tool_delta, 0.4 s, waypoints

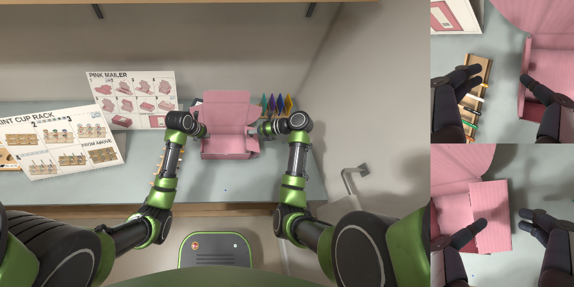R 204 706 481, -17 93 33, 98 18 0, 51, tips 0 -34 138, 12 34 140, -12 34 139. L -105 704 482, -21 90 39, 97 23 0, 62, tips 0 38 140, 12 -41 143, -12 -41 143. Base. Head 0 58. Camera 801, 0 85 53, 100 0 0

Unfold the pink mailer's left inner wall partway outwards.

R496500519546492514504t500498498i500501499m500502499 L493503518501499502506t500507502i500500500m500500500 B500500501
